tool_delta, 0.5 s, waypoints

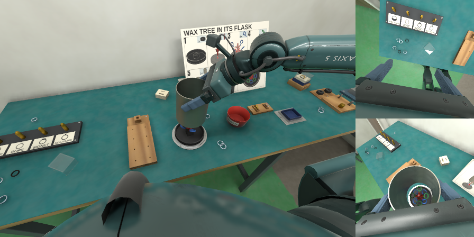R 40 288 347, -67 71 21, 31 0 95, 99. L -457 195 172, 0 100 0, 97 0 26, 110. Base. Head -15 48. Camera 484, 0 75 66, 100 0 0

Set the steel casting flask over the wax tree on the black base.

R457499543500499500486 L500500500 B500500500
